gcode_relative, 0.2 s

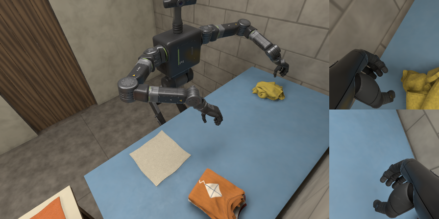R 460 -180 972, -1 0 -100, 58 82 0, 39, tips 15 20 124, 21 74 126, 4 74 125, -13 75 122, -27 76 109. L 458 567 911, 0 0 -100, -52 -85 0, 40, tips 15 -20 124, 21 -74 125, 4 -74 125, -12 -74 122, -28 -76 109. Base. Camera 873 -732 1712, -61 39 -69, 61 79 -9

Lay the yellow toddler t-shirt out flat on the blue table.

T1 G91 G1 X0.3 Y-0.1 Z-0.2
T2 G91 G1 X7.1 Y4.2 Z-1.6 A0.2 B-0.3 C4.6 S40.4
